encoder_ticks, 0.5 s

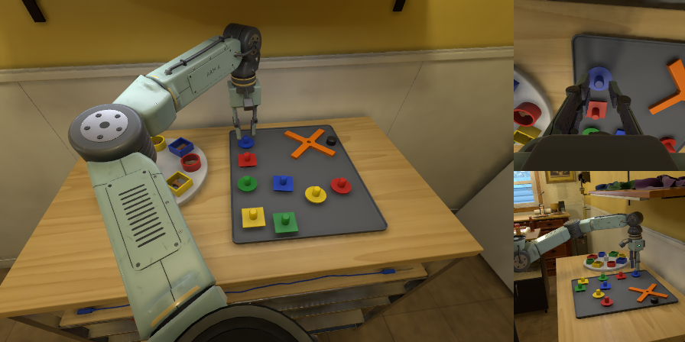R joints -34 104 86 75 -103 -97 -45, 821 -50 933, 0 0 -100, 5 -100 0, 32. Torso joints 616. Base. Head -7 45. Camera 236 -10 1347, 70 -9 -71, -13 -99 0
1663,3234,3029,2902,878,942,1533,32,616,0,0,2048,1966,2565

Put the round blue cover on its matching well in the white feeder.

1657,3209,3039,2920,899,961,1525,15,616,0,0,2048,1966,2565
